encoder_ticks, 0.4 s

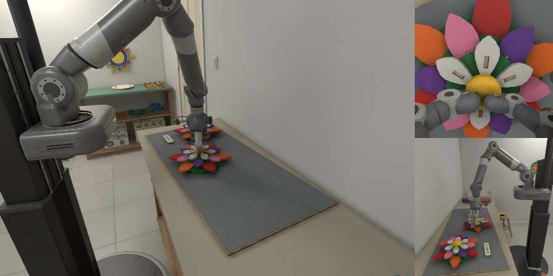R joints 2 48 34 115 -59 37 -23, 487 227 88, 1 2 -100, 15 99 2, 3, tips 0 -17 154, 30 98 175, 0 10 156, -30 99 175. Torso joints 859. Base. Camera 362 -762 563, 15 91 -39, 98 -18 -3
2066,2591,2438,3358,1376,2464,1784,3,0,-17,154,30,98,175,0,10,156,-30,99,175,859,0,0,2048

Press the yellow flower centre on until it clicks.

2073,2582,2447,3360,1385,2473,1772,51,0,-38,160,30,123,159,0,35,162,-30,124,158,860,0,0,2048
